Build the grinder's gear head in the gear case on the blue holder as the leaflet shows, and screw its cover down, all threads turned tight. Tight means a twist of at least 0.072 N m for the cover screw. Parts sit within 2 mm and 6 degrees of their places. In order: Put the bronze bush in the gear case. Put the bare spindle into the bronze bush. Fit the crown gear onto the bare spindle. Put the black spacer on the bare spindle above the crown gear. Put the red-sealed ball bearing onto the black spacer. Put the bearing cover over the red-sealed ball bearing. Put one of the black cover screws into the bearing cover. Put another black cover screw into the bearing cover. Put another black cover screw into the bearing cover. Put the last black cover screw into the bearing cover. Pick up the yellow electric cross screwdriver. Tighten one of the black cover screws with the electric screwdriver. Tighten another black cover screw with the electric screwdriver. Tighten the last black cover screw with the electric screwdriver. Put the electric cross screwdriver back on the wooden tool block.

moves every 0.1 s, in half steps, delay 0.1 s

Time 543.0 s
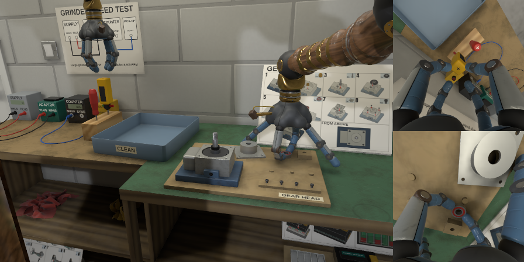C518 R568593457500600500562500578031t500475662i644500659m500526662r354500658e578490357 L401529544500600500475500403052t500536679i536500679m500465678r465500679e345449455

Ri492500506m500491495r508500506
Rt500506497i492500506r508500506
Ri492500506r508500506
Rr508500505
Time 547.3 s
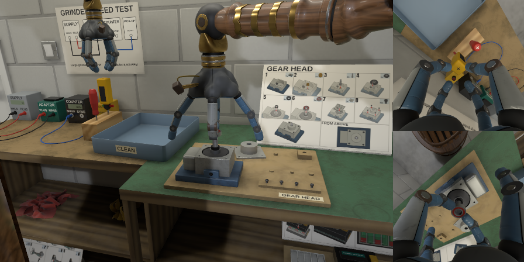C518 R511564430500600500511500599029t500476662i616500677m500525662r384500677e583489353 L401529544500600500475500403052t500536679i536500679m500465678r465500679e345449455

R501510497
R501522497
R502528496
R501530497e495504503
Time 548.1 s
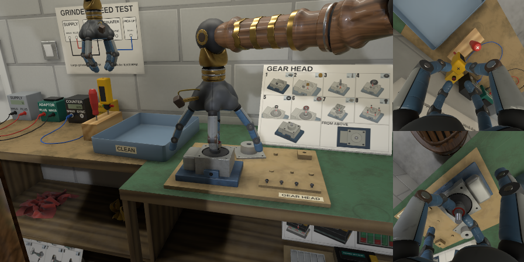C518 R511572430500600500511500599029t500477662i616500677m499525662r384500677e581491353 L401529544500600500475500403052t500536679i536500679m500465678r465500679e345449455

hold
Rt500503498m500496498
Rt500499500m500499500
Rm500501500
Rt500498500m500502500
Rt500498500m500502500
Rt500497500m500503500
Rt500494500i512500493m500505500r488500493
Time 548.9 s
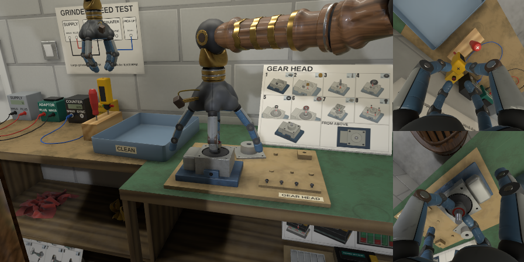C518 R511572430500600500511500599033t500474662i616500677m499527662r384500677e581491352 L401529544500600500475500403052t500536679i536500679m500465678r465500679e345449455

Ri517500491m501504500r481500489
Ri519500489r480500488
Rt500498501i516500489r482500488
R502494499t500499501i511500492r488500491
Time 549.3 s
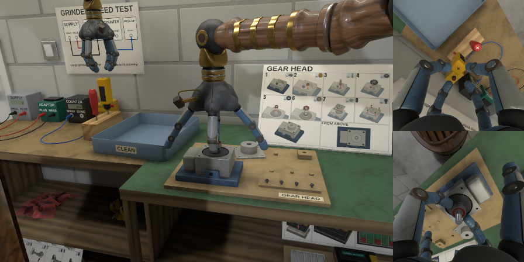C518 R511572430500600500511500599043t500469662i632500669m500532663r368500668e581491352 L401529544500600500475500403052t500536679i536500679m500465678r465500679e345449455

R501484497i510500492r492500493
R501478497r496500496
R501476497r497500498
R501482497i502500498
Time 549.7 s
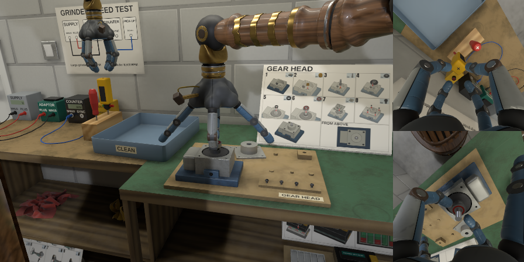C518 R511569430500600500511500599044t500468663i644500659m500532663r356500659e582490353 L401529544500600500475500403052t500536679i536500679m500465678r465500679e345449455

hold
R501498497
Ri502500498
hold
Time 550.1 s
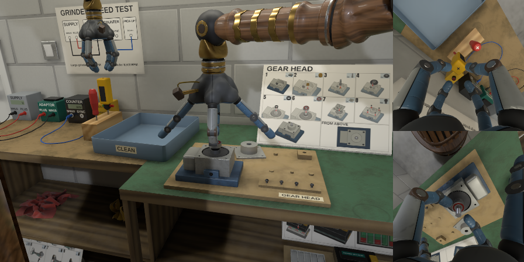C518 R511567430500600500511500599044t500468663i644500660m500532663r354500658e582490353 L401529544500600500475500403052t500536679i536500679m500465678r465500679e345449455

Rt500497503i501500499m500504503r502500502
Rt500482512i493500506m500520513r510500508
Rt500457518i483500512m500548519r523500515
Rt500440514i473500516m500563514r527500517
Rt500444504m500557503r526500513
Ri482500508
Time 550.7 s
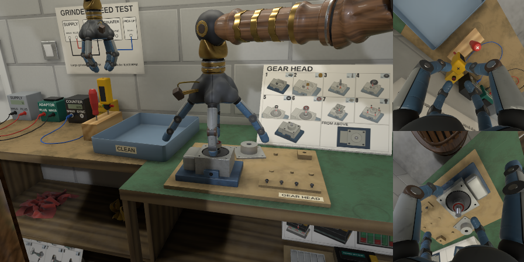C518 R511567430500600500511500599128t500427682i628500671m500574682r374500671e582490353 L401529544500600500475500403052t500536679i536500679m500465678r465500679e345449455

Rt500483497m500516497
Rt500493498
Rt500496499
hold
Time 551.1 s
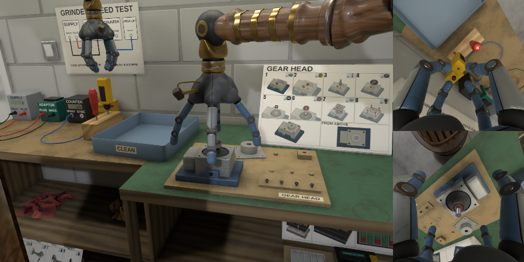C518 R511567430500600500511500599195t500391679i611500679m500609679r389500678e582490353 L401529544500600500475500403052t500536679i536500679m500465678r465500679e345449455

R503486498t500501500
R504472500500502500500t500503500i498500500m500499500r502500501
R511468507500506500500t500508500i493500500m500493500r508500501
R518472514500510500500t500512500i488500500m500488500r513500501
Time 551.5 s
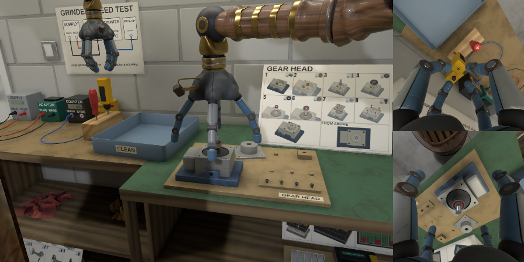C518 R512564430500600500511500599195t500391679i610500679m500610679r390500679e583489353 L401529544500600500475500403052t500536679i536500679m500465678r465500679e345449455

R526480519500516500500t500511500i489500500m500489500r511500500
R530488521500518500500t500508499i490500499m500490499r510500499
R533494526500520500500t500505499i490500499m500490499r510500499e501494509
R537500529500522500500t500505500i489500500m500490500r511500500e499494510
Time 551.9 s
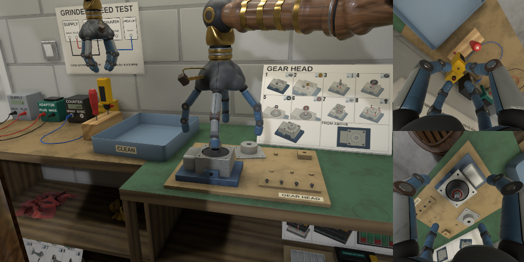C518 R517560435500600500522500598173t500404679i596500679m500596679r404500679e583488354 L401529544500600500475500403052t500536679i536500679m500465678r465500679e345449455

R538502531500524500500t500506500i488500500m500488500r512500500e495498508
R538504531502524499500t500508500i488500500m500488500r512500500e495500508
R538504531502524499500t500508500i488500500m500489500r512500500
R538504531502524499500t500508500i488500500m500488500r512500500
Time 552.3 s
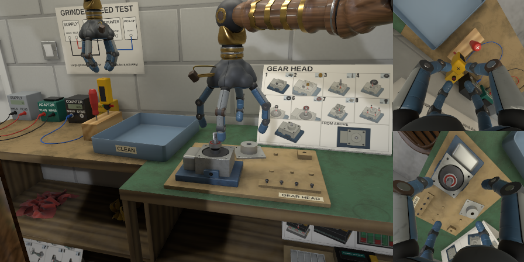C518 R525561442500600500539500592151t500411679i582500679m500582679r418500679e583487355 L401529544500600500475500403052t500536679i536500679m500465678r465500679e345449455

R538504531503524501500t500508500i488500500m500488500r512500500
R538506531501524502500t500509500i488500500m500488500r512500500
R538510531500524500500t500510500i488500500m500488500r512500500
R537514529502522499500t500510500i488500500m500488500r512500500
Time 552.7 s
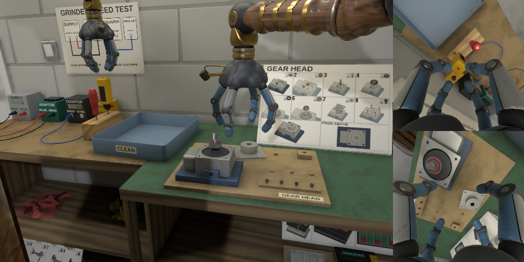C518 R533562449499600500556501583127t500422679i568500679m500568679r432500679e581488356 L401529544500600500475500403052t500536679i536500679m500465678r465500679e345449455

R532522525502520499500t500511500i488500500m500488500r512500500e491498515
R527530521502518499500t500512500i488500500m500488500r512500500
R521534515502512499500t500512500i488500500m500488500r512500500
R518534510502510499500t500512500i495500500m500495500r505500500
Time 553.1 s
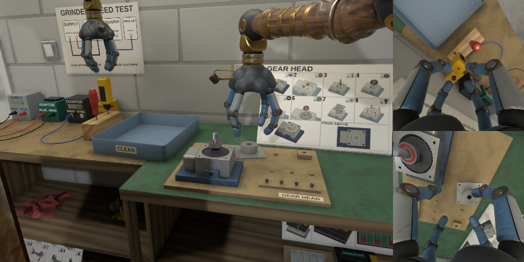C518 R540567456500600499568501573099t500435679i554500679m500554679r446500679e579488359 L401529544500600500475500403052t500536679i536500679m500465678r465500679e345448455

R513530506t500512500i495500500m500495500r505500500
R504526500502502499500t500511500m500496500r503500500
R501518497t500502500i494500499m500493499r507500499
Rt500500501i499500500m500499500r501500500
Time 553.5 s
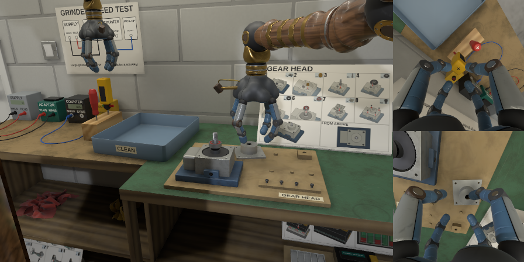C518 R543574458500600499572500570076t500451679i546500679m500547679r454500679e576491360 L401529544500600500475500403052t500536679i536500679m500465678r465500679e345449455

Rt500501500i499500500m500499500r501500500
Rt500508498i491500497m500491497r508500497
Rt500503500i501500500m500501500r499500500
R497498507500502500500t500502500
